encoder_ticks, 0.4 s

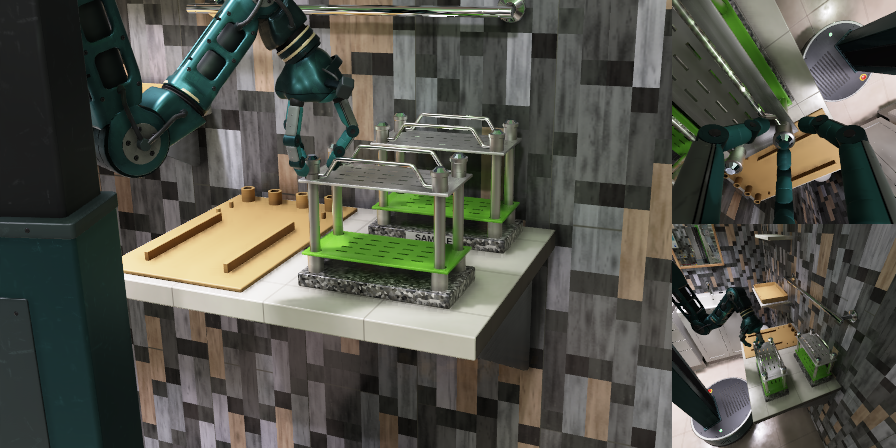R joints 42 6 129 -22 -100 -155, 306 -252 192, 0 2 -100, -22 98 1, 40, tips 0 -28 152, 24 14 152, -25 14 152. Torso joints 766. Base. Camera -945 -521 525, 93 18 -32, 18 -98 -3
2522,2115,3512,1800,908,286,40,0,-28,152,24,14,152,-25,14,152,766,0,0,2048

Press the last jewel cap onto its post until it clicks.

2511,2142,3546,1783,856,265,30,0,-22,152,19,11,152,-19,12,152,766,0,0,2048
